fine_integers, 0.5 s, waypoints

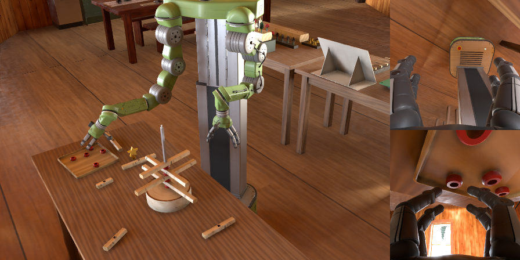R 479 -527 46, 16 -62 -77, 97 25 0, 41, tips 18 -29 146, 18 29 146, -18 29 147, -18 -29 146. L 252 172 90, 0 0 -100, 0 -100 0, 126, tips 18 74 147, 18 -74 147, -18 -74 147, -18 74 147. Base. Camera 1846 910 1131, -76 -43 -48, -46 89 -6
47923,-52725,4559,15559,19993,-5617,4138,1849,-2885,14641,1842,2853,14629,-1842,2874,14659,-1842,-2895,14642,25174,17206,9019,-31416,1,27,12610,1842,7401,14657,1842,-7408,14653,-1842,-7408,14653,-1842,7408,14653,0,0,0

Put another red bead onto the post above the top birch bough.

47894,-52681,2988,15539,19998,-5599,4120,1849,-2831,14649,1842,2812,14645,-1842,2853,14666,-1842,-2856,14649,25176,17202,9016,-31418,1,34,12610,1842,7401,14657,1842,-7410,14652,-1842,-7410,14652,-1842,7409,14652,-4,2,1
